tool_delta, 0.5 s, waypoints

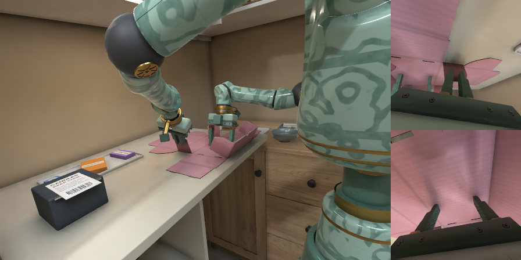R 74 268 784, -19 95 -25, 80 0 -61, 80. L -80 224 731, 6 81 58, -88 -23 41, 13. Base. Camera 1145, -2 25 97, 100 10 0

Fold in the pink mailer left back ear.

R503501511499500499501 L462486545494503503500 B500500500
